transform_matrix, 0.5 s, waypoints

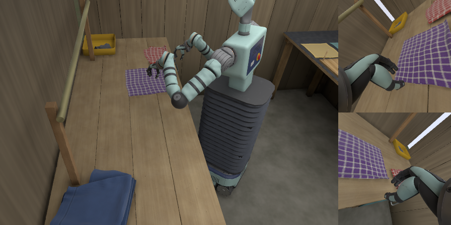R 453 -10 957, 9 0 -100, 100 -1 9, 30, tips 13 18 105, 17 61 105, 4 61 105. L 454 288 955, 8 -1 -100, -100 0 -8, 30, tips 13 -18 104, 18 -61 105, 3 -61 105. Base. Camera -402 1440 1893, 40 -64 -66, -83 -56 4
right matrix: 0.008 0.996 0.087 0.453 1.000 -0.008 0.000 -0.010 0.000 0.087 -0.996 0.957; gripper: 0.030; thumb: 0.013 0.018 0.105; index: 0.017 0.061 0.105; middle: 0.004 0.061 0.105
left matrix: -0.001 -0.997 0.079 0.454 -1.000 0.001 -0.006 0.288 0.006 -0.079 -0.997 0.955; gripper: 0.030; thumb: 0.013 -0.018 0.104; index: 0.018 -0.061 0.105; middle: 0.003 -0.061 0.105
base: 0.000 0.000 0.000

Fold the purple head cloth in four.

right matrix: 0.008 0.996 0.085 0.454 1.000 -0.008 0.000 -0.011 0.001 0.085 -0.996 0.957
left matrix: -0.001 -0.997 0.078 0.455 -1.000 0.001 -0.006 0.287 0.006 -0.078 -0.997 0.955; gripper: 0.031; middle: 0.004 -0.062 0.105
base: -0.019 0.084 -0.148
